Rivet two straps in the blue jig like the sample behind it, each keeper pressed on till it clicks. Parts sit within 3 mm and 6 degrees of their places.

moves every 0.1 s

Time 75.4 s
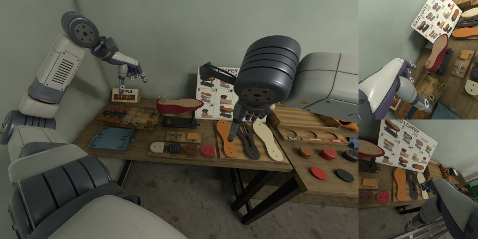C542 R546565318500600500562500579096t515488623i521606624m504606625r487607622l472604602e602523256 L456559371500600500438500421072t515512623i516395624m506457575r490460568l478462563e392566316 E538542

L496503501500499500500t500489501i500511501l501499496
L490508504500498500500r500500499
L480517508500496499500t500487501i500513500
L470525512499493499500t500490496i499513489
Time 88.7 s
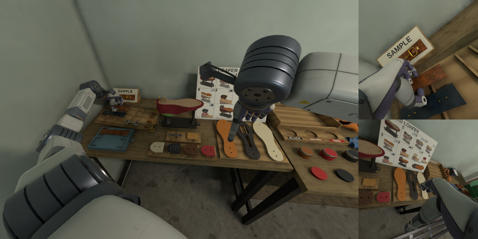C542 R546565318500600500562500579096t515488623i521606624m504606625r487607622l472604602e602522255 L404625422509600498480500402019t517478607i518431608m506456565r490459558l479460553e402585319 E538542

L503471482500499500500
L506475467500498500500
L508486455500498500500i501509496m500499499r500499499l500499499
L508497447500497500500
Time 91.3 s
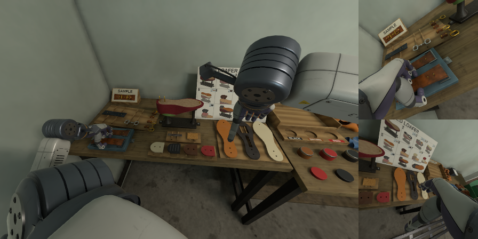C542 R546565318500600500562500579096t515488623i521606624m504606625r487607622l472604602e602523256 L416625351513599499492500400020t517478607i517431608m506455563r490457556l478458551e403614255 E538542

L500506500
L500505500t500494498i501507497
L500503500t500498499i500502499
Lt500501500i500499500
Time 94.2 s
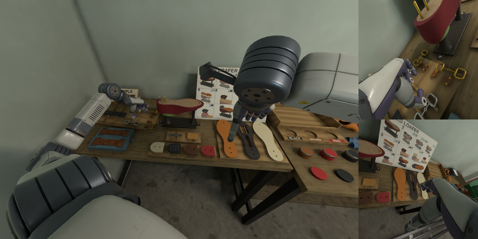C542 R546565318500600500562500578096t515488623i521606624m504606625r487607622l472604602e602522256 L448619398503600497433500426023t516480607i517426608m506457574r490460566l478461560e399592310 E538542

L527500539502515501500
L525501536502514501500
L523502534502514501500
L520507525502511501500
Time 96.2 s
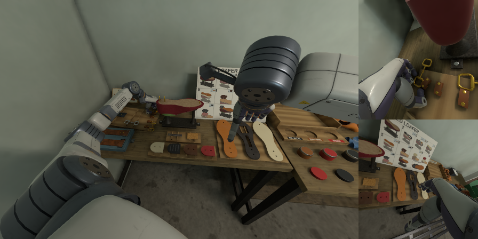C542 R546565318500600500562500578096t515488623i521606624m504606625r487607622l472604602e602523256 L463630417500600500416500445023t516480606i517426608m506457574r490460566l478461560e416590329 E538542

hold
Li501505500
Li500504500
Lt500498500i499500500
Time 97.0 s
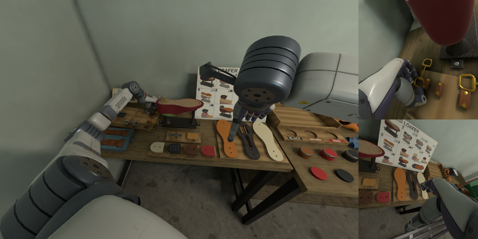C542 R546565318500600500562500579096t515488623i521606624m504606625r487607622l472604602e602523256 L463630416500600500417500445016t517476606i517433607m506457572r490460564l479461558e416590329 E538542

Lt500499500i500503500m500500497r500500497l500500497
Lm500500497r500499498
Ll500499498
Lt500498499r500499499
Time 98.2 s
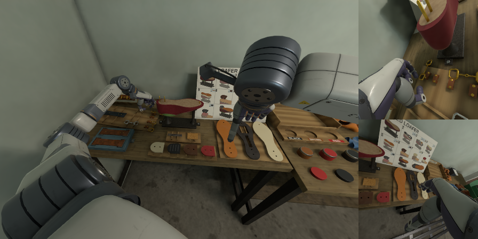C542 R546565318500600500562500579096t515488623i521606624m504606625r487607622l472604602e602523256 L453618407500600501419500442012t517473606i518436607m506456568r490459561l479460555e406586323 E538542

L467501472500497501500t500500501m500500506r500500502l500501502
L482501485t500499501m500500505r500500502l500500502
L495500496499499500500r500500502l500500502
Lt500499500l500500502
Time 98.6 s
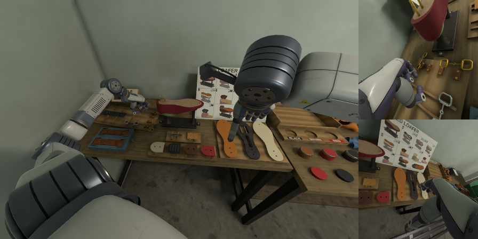C542 R546565318500600500562500578096t515488623i521606624m504606625r487607622l472604602e602523256 L446618402499600501420500439012t517472607i518434607m506456574r490460565l478461559e400590314 E538542

hold
Lr500500501l501500500
Lt500498500i500502501
L503500502498500500500t500495500i500505501
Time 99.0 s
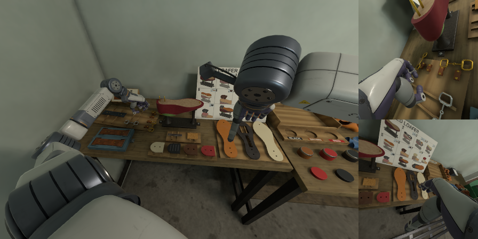C542 R546565318500600500562500579096t515488623i521606624m504606625r487607622l472604602e602523256 L446618402499600500420499439010t517471607i518435608m506456574r490460566l479461559e400589315 E538542

L507500506496499501500i500505500
L513500511492498503500t500499499i500502499
L517501515489497504500t500502500i500501500
L518501517487496505500t500502499i500502499
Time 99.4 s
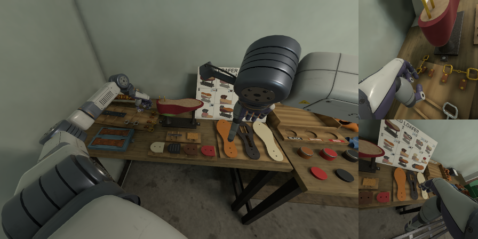C542 R546565318500600500562500578096t515488623i521606624m504606625r487607622l472604602e602522256 L451619406495599487423488438007t517469606i518438608m506456574r490460566l479461559e404583323 E538542

L518501517487496505500t501499499i501505498m500500498r500500498l500500499
L517500515489497504500t500499500i500501500m499500500r499500500l500501500
L514501511492498503500t500498500i500502500m500500499r500500499l500500499
L509502507496499502500t500499501i500498501m500500501r500500501l500500501
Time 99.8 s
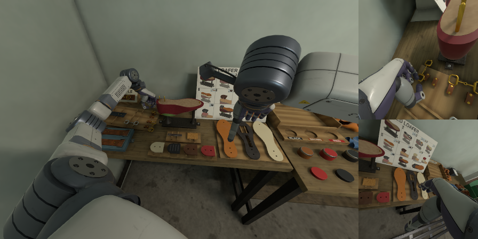C542 R546565318500600500562500578096t515488623i521606624m504606625r487607622l472604602e602522256 L457619411490596472426474437004t517468606i518441607m506456573r490460565l479461559e418582334 E538542

hold
L501500501500500500500
hold
L500500500
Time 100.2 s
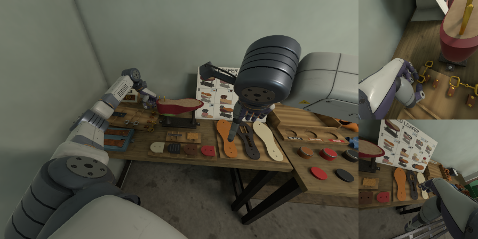C542 R546565318500600500562500579096t515488623i521606624m504606625r487607622l472604602e602522256 L458619411490595472427474437004t518467607i518439608m506456574r490460566l479461560e420582336 E538542

L500501500
L500505500
L500511501499501499500
L500514501
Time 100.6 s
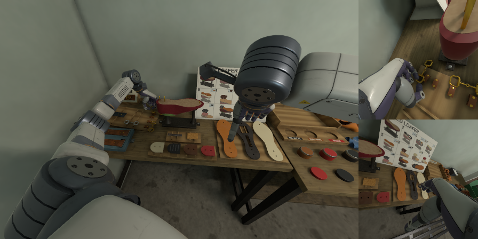C542 R546565318500600500562500579096t515488623i521606624m504606625r487607622l472604602e602523256 L458622412490595471426474438004t518467607i518439608m506456574r490460566l479461560e420583335 E538542

L500513501
L500511501
L500510500
L500507500
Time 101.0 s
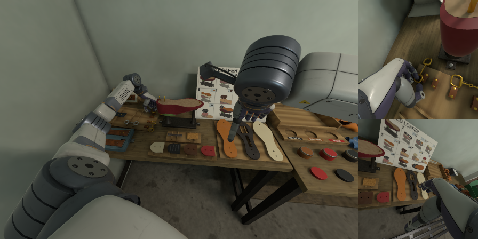C542 R546565318500600500562500578096t515488623i521606624m504606625r487607622l472604602e602523256 L458626412491595471426474438004t518467607i518439608m506456574r490460566l479461560e421584335 E538542

hold
hold
Lt500496500i500504500
Lt500495500i500505500
Li500505500
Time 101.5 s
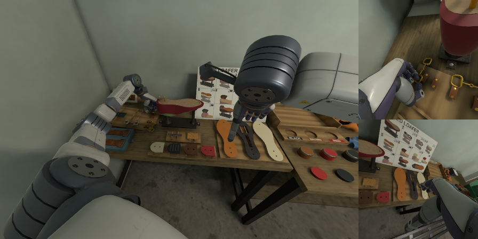C542 R546565318500600500562500579096t515488623i521606624m504606625r487607622l472604602e602523256 L458627412491595471426474438000t518463607i518443608m506456574r490460566l479461560e421585335 E538542

Li501505500
Li501505500
Lt500499500i501505500
Lt500497500
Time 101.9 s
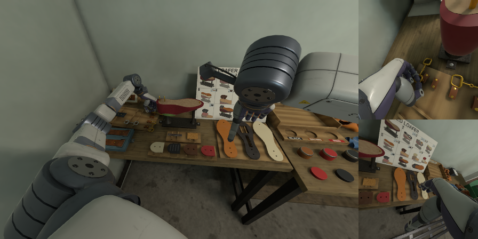C542 R546565318500600500562500579096t515488623i521606624m504606625r487607622l472604602e602523256 L458627412491595471426474438000t518462607i519448609m506456574r490460566l479461560e421585335 E538542

Lt500499498i500502498
Lt500497497i500503497m500500498r500500498l500500498
Lm500500497r500500497
Lt501496499i501504498m500500497l501500497
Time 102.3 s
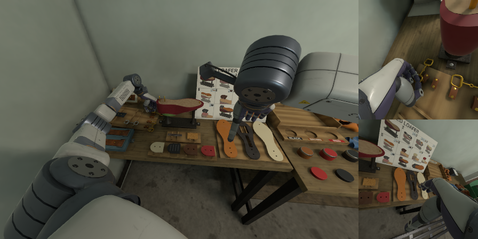C542 R546565318500600500562500579096t515488623i521606624m504606625r487607622l472604602e602523256 L458627412491595471426474438000t517462606i519448608m506456572r490460564l478461558e421585335 E538542

Lm500500497r500500497
Lt501497500i501503499m500500497r500500497l501499498
Li500503498m500500497l500499498
Lr500499498
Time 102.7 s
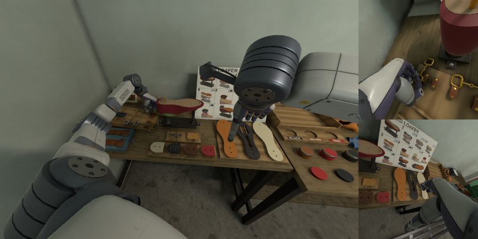C542 R546565318500600500562500579096t515488623i521606624m504606625r487607622l472604602e602523256 L458627412491595471426474438000t517461606i519448608m506456568r490460561l479460555e421585335 E538542

Ll500500499
hold
hold
L500497500
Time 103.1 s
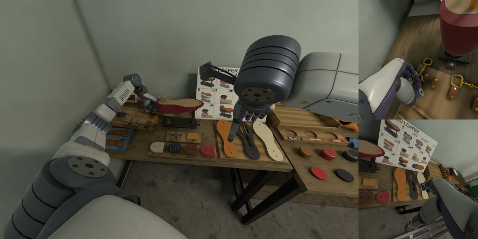C542 R546565318500600500562500579096t515488623i521606624m504606625r487607622l472604602e602523256 L458627412491595471426474438000t517461606i519448608m506456568r490459560l479460555e421585335 E538542

L500493500
L500489500
L500488500
L500482500
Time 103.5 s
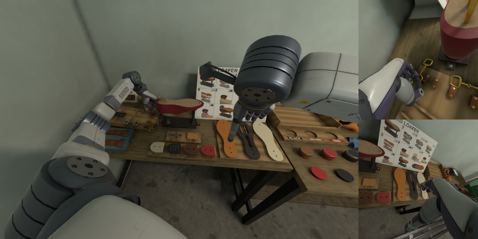C542 R546565318500600500562500579096t515488623i521606624m504606625r487607622l472604602e602522256 L458622412491595471426474438000t518461606i519448608m506456568r490459560l479460555e421583335 E538542

L498477498
L490477491501499499500
L482483484503498498500
L477490480504498497500e458485476
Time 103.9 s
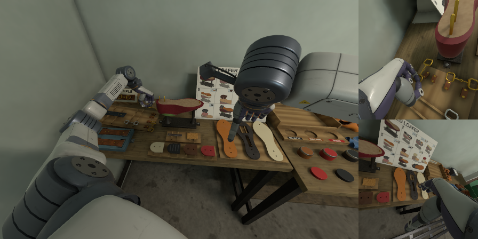C542 R546565318500600500562500579096t515488623i521606624m504606625r487607622l472604602e602522256 L453614408493596474426477436000t518461606i519448608m506456568r490459560l479460555e414580333 E538542

L478496480504498497500
L480499481503498497500i501504497m500500499r500499499l500499499e468489475
L481500481503499498500t500497498m500500498e478506475
L478501479503498498500r500499498e484521472
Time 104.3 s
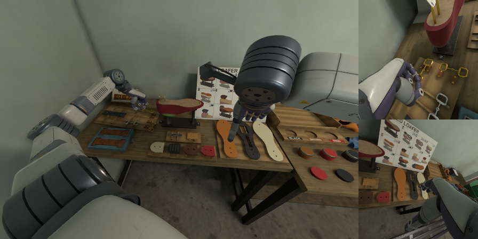C542 R546565318500600500562500579096t515488623i521606624m504606625r487607622l472604602e602522256 L445613400496598479427483434000t517461606i519448608m506456566r490458559l478459554e400577322 E538542

L474501476504497497500l500500499
L470500475504497496500i501505497m500499499
L465499470505497496500
L462499466506496496500t501496499
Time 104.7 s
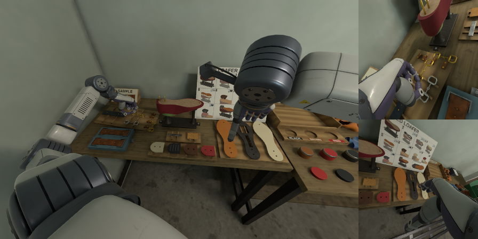C542 R546565318500600500562500579096t515488623i521606624m504606625r487607622l472604602e602522255 L432614389503599486430492429000t517461606i519448608m506455565r490458558l478459553e396590308 E538542

L459499463507496496500t501495498i501506496m500500499l501500499
L459500463507496496500r499499499e494523454
L459500464506496496500i501507496m500500499l500499499e495517455
L462500466506496496500m500500499e499516460
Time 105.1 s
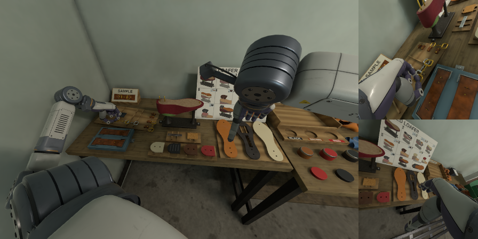C542 R546565318500600500562500579096t515488623i521606624m504606625r487607622l472604602e602523256 L416614374510599497434504425000t517461606i519448608m506455564r490457557l478459552e394601289 E538542

L469503472505497497500r500500499
L478508479504498497500
L487511489
L495512495
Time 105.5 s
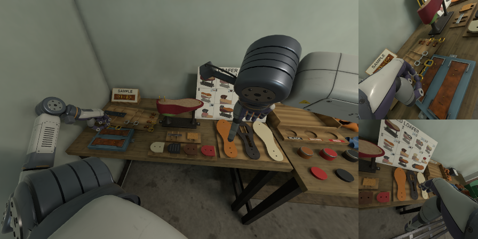C542 R546565318500600500562500579096t515488623i521606624m504606625r487607622l472604602e602523256 L408617367513599502436510424000t517461606i519448609m507455564r490457557l478458552e396607278 E538542

L499508499
L500504500
hold
hold
L499505500501500499500
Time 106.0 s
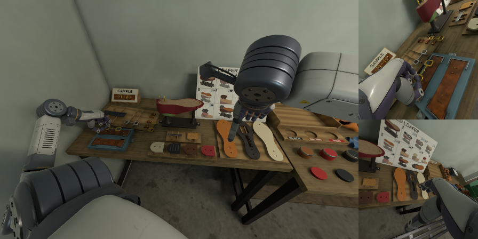C542 R546565318500600500562500578096t515488623i521606624m504606625r487607622l472604602e602522256 L408618367513599502436510424000t517461606i519448609m507455564r490457557l478458552e396607277 E538542

L499510499501500498500
L499510499501500498500
L500508500
L500507500
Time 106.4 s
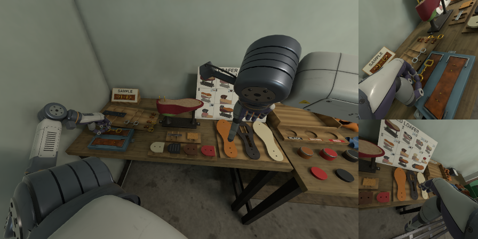C542 R546565318500600500562500579096t515488623i521606624m504606625r487607622l472604602e602522256 L407622367515599503436512424000t517461606i519448609m507455564r490457557l478458552e397609276 E538542

L500507500
L500506500
L500506500t500496498i501505496m500500499l500500499
L500504500t500499500i500502499l500500499
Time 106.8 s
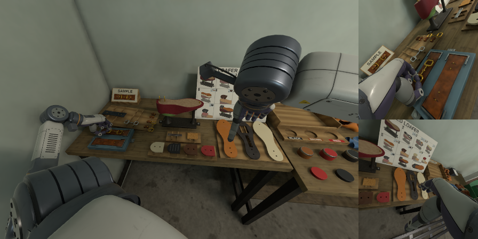C542 R546565318500600500562500579096t515488623i521606624m504606625r487607622l472604602e602522256 L407625367515599503436512424000t517461606i519448609m507455563r490457557l478458551e398610275 E538542

Lt500501500i500499500m500500501l500500501
Lt500503500i499497500m500500501l500500501
Lt500506501i499495500
Lt500506500i499491499m500500502r500501502l501502503
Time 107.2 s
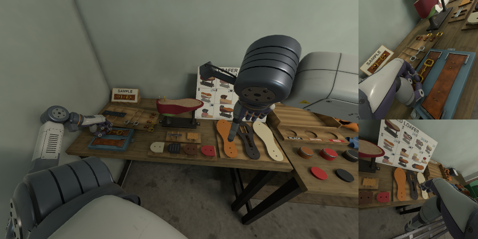C542 R546565318500600500562500579096t515488623i521606624m504606625r487607622l472604602e602522256 L407625367515599503436512424000t517464606i519445609m507455564r490457556l477458552e398610275 E538542

Lt500502500i499494499m500503505r500502507l501501503
Lm500502508l501502505
Lm500501507r500501503l500500503
Lm500499505r500500502
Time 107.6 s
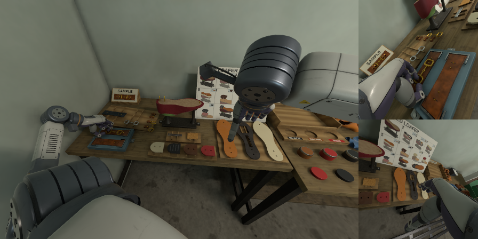C542 R546565318500600500562500579096t515488623i521606624m504606625r487607622l472604602e602522256 L407625367515599503436512424003t517466607i518439608m507458571r490459563l478460557e398610275 E538542

Lm500499502r500500502l500500502
Lm500499501
Lm500499501r500500502
Ll501500501
L500496500
L501487500l501501501
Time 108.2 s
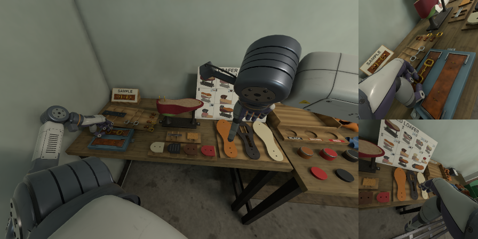C542 R546565318500600500562500579096t515488623i521606624m504606625r487607622l472604602e602522256 L407625367515599503436512424004t517466606i518439608m507456574r490460566l479460559e398610275 E538542

L505482501500496500500
L512483501501491501500
L519489501501486501500
L524495501501482501500
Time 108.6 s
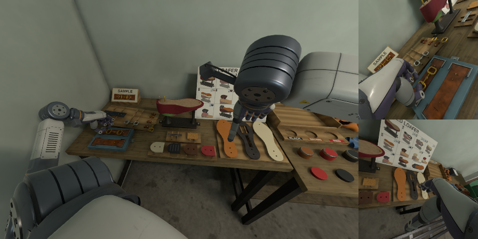C542 R546565318500600500562500579096t515488623i521606624m504606625r487607622l472604602e602522256 L412618367514599506445512417004t517466606i518439608m507456574r490460566l479461560e398610274 E538542

L526499502501480501500
L526500503501480501500
L526500503501481501500
L526501502501481501500
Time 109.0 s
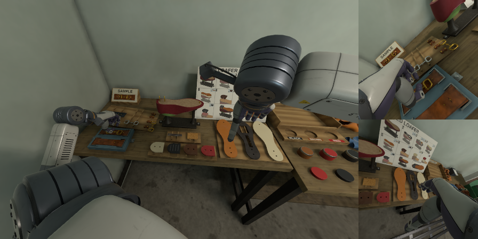C542 R546565318500600500562500578096t515488623i521606624m504606625r487607622l472604602e602522256 L422618368510599510470513405004t517466606i518439608m507456574r490460566l479461560e403615271 E538542

L527501502501480501500
L526500502501480501500
L526500503501481502500
L526500503500481502500
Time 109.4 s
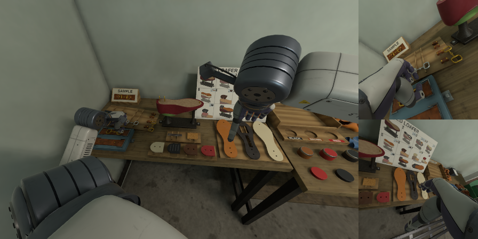C542 R546565318500600500562500578096t515488623i521606624m504606625r487607622l472604602e602522256 L433618369504599514497514401004t517466606i518439608m507456574r490460566l479461560e408620273 E538542

L527500503501480501500
L526500503501480501500
L526501502501481501500
L526500503501481502500
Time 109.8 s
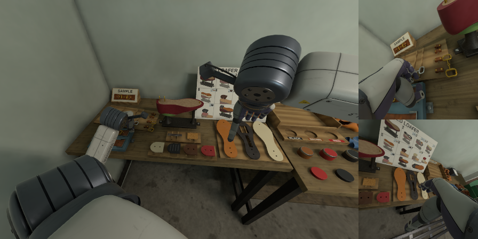C542 R546565318500600500562500578096t515488623i521606624m504606625r487607622l472604602e602522256 L444618370499599515525515404004t517466606i518439608m507456574r490460566l479461560e415623281 E538542

L526500503500480502500
L526500503500480501500
L526501503501480501500
L526501503501481502500e535505527
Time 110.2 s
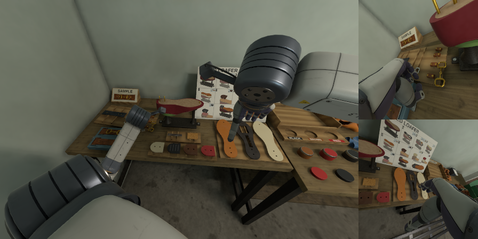C542 R546565318500600500562500578096t515488623i521606624m504606625r487607622l472604602e602522256 L454618371492599515551517415004t517466606i518439608m507456574r490460566l479461560e426626293 E538542

L524501503501482502500e556514517
L521502503500483501500e571518504
L517506502500487501500e562515496
L511510501500492501500e539509490
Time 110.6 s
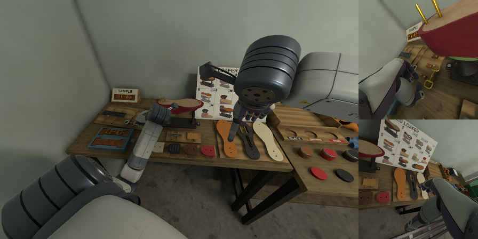C542 R546565318500600500562500578096t515488623i521606624m504606625r487607622l472604602e602522256 L463619372487598514569519430004t517466606i518439608m507456574r490460566l479461560e450631297 E538542

L505511500e521506489
Le509503493
hold
hold
hold
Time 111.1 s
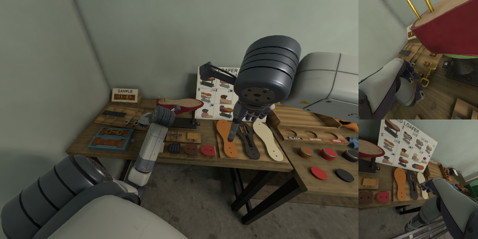C542 R546565318500600500562500579096t515488623i521606624m504606625r487607622l472604602e602523256 L465622372486598513571519432004t517466606i518439608m507456574r490460566l479461560e456633294 E538542

L500507500
L501513501
L501515501
L501512501
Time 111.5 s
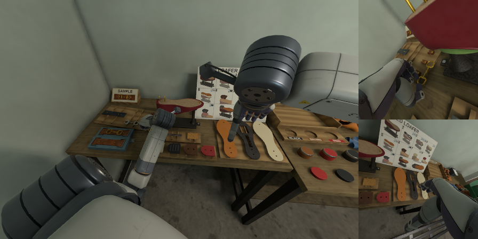C542 R546565318500600500562500579096t515488623i521606624m504606625r487607622l472604602e602523256 L465626373486598513570519432004t517466606i518439608m507456574r490460566l479461560e456634291 E538542

L500511500
L500510500
L500506500
hold
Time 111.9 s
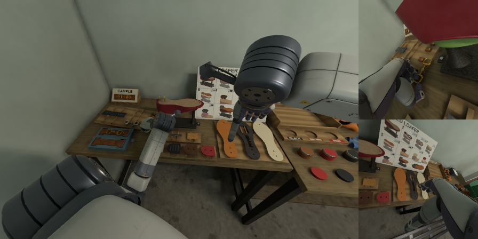C542 R546565318500600500562500579096t515488623i521606624m504606625r487607622l472604602e602523256 L465630373486598513570519432004t517466606i518439608m507456574r490460566l479461560e455634289 E538542

hold
Lt500496500i500505500
hold
Li500505500
Lt500498500i500505500
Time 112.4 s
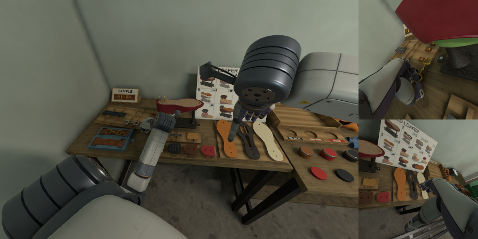C542 R546565318500600500562500579096t515488623i521606624m504606625r487607622l472604602e602523256 L465630373486598513570519432000t517463607i518444608m507456574r490460566l479461560e455634289 E538542

Li500505500
Lt500498500
Lt500501499i500501499
Lt501499497i501503497m500500498r500500499l500500498
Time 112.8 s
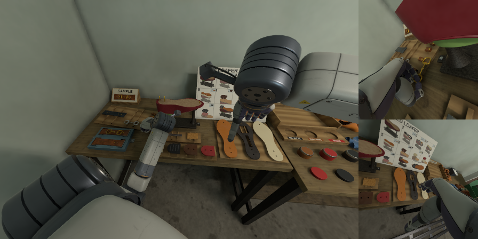C542 R546565318500600500562500579096t515488623i521606624m504606625r487607622l472604602e602522256 L465630373486598513570519432000t517462607i519447609m507456574r490460566l479461560e455634289 E538542

Lt501497496i501504496m500500497r500500497l501500497
Li501504498m500500497
Lt500497500i500503500m500500497r500500497l501500497
Lm500500497r500500497
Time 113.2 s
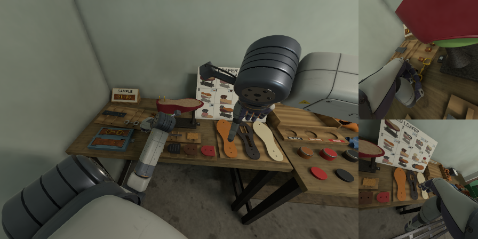C542 R546565318500600500562500579096t515488623i521606624m504606625r487607622l472604602e602523256 L465630373486598513570519432000t518462605i519448607m507456571r490460563l479461557e455634289 E538542

Li500503499m500500497l500500498
Lt501496499i501504498m500500497r500499498l500499498
L500498500l500499499
L500494500
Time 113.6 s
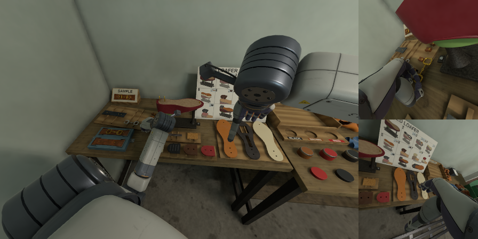C542 R546565318500600500562500579096t515488623i521606624m504606625r487607622l472604602e602523256 L465629373486598513570519432000t518462606i519448608m507456567r490459560l479460554e455634289 E538542

L500491500l500499500
L500488500
L500484500
L500476500t501495498i501505497r500499499l500500499
